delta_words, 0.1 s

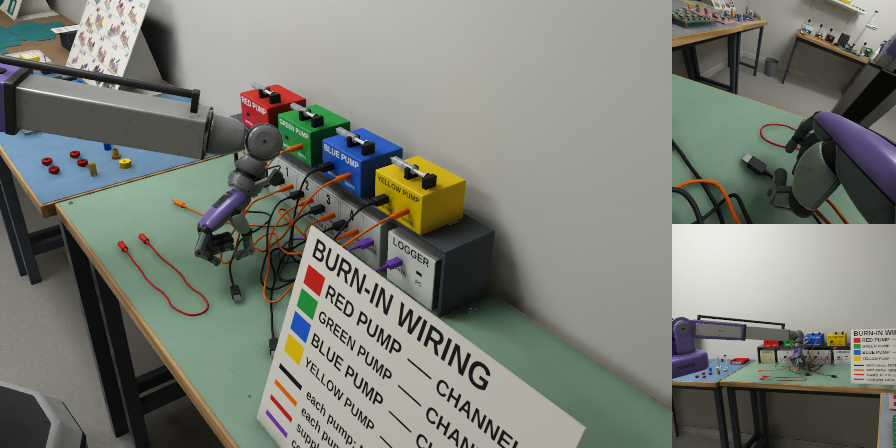R -201 682 1009, 15 95 -29, -91 2 -42, 10, tips 18 27 104, 17 68 105, 7 36 87, -8 31 78, -18 32 70. Base. Camera 1530, 0 51 86, 100 1 0

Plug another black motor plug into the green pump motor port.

R right 4 down 14 near 10 tipaway 0 open 1t500500501i500500500m500500499r500499499l501500500 B500500500
